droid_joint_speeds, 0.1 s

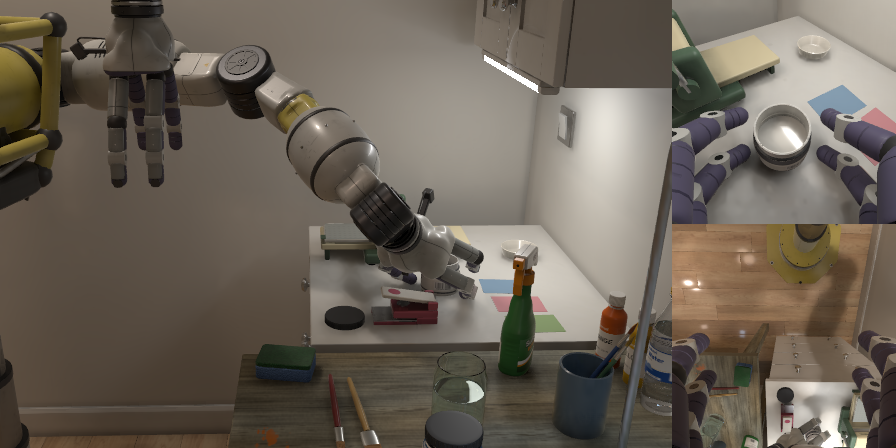R joints 135 16 -104 108 -48 79 154, 467 0 338, 0 0 -100, -33 94 0, 202, tips 29 -117 235, 29 116 235, -29 116 235, -29 -116 235. L joints 95 0 -125 50 -108 94 33, 958 306 44, 24 75 -61, 95 -31 0, 99, tips 29 63 235, 29 -62 235, -29 -63 234, -29 62 235. Torso joints 530. Camera 1107 -1117 675, -24 91 -35, 97 26 1

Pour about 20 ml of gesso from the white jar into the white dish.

[0.01, 0.00, 0.00, 0.01, 0.00, 0.00, 0.01, 0.00, 0.000, 0.000, 0.000, 0.000, 0.000, 0.000, 0.000, 0.000, 0.000, 0.000, 0.000, 0.000, 0.05, 0.03, 0.01, 0.09, 0.01, 0.03, 0.03, 0.59, 0.000, -0.060, 0.000, 0.000, 0.060, 0.000, 0.000, 0.060, 0.000, 0.000, -0.060, 0.000, 0.000]
